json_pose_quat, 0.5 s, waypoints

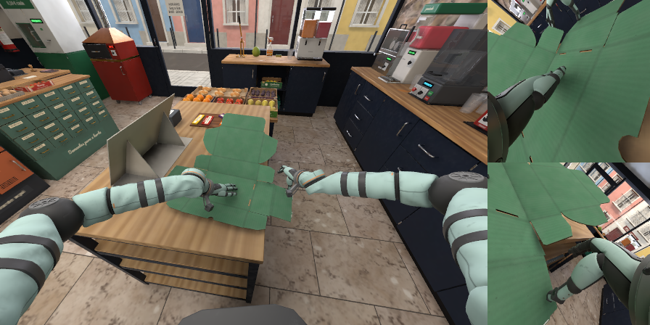R 590 -215 874, 26 6 -96, 94 22 27, 81, tips 12 -7 103, 18 88 105, 3 89 105. L 510 62 856, -3 4 -100, -70 71 5, 26, tips 47 -87 62, 23 -120 82, 3 -130 85. Base. Camera 123 -5 1417, 74 -5 -67, -6 -100 1
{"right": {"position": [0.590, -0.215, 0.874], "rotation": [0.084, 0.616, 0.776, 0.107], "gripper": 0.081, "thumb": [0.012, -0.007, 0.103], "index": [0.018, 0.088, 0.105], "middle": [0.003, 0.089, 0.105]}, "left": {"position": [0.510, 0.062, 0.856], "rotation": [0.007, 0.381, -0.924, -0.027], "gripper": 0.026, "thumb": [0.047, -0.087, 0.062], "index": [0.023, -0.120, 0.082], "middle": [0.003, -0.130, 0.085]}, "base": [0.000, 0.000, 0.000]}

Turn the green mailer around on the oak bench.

{"right": {"position": [0.671, -0.211, 0.873], "rotation": [0.085, 0.616, 0.775, 0.108], "thumb": [0.013, -0.009, 0.103], "index": [0.018, 0.089, 0.104], "middle": [0.004, 0.089, 0.106]}, "left": {"position": [0.499, 0.049, 0.851], "rotation": [0.019, 0.444, -0.895, -0.036], "gripper": 0.011, "thumb": [0.046, -0.088, 0.063], "middle": [0.006, -0.120, 0.095]}, "base": [0.000, -0.001, 0.000]}
